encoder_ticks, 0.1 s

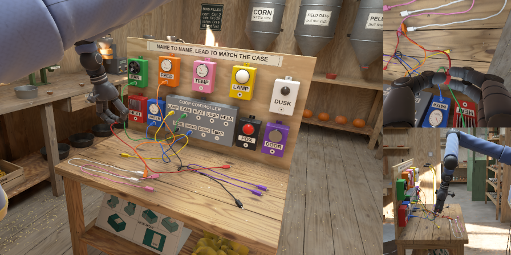R joints 112 4 -113 112 -77 0 99, 674 81 151, 27 -17 -95, -6 98 -20, 4, tips 0 -13 159, 15 13 159, -15 15 160. Torso joints 720. Base. Camera -6 -683 542, 80 48 -37, 54 -84 8
3322,2095,768,3317,1170,2048,3179,4,0,-13,159,15,13,159,-15,15,160,720,0,0,2048

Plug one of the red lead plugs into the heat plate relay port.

3333,2030,721,3241,1227,2068,3136,0,0,5,146,15,-1,152,-15,-2,151,720,0,0,2048
